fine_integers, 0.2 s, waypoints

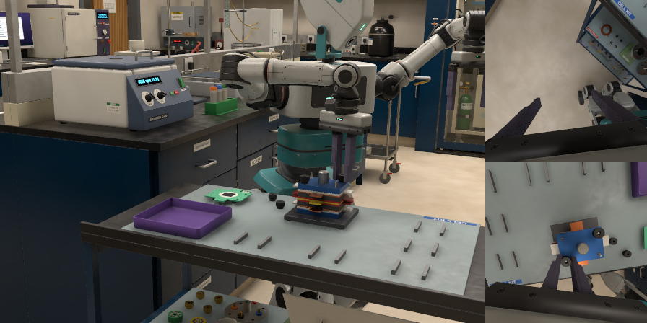R 506 -212 123, 0 0 -100, -92 -39 0, 23. L 336 355 256, 0 0 -100, 0 -100 0, 128. Base. Camera 1742 -1033 521, -89 39 -24, 40 92 1
50573,-21213,12277,-26147,17386,-29,2300,33610,35528,25567,-31413,2,-9,12800,0,0,0

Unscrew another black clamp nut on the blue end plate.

50559,-21218,12370,-29708,10154,-21,1429,33594,35531,25570,-31414,2,-10,12800,-6,-1,-3
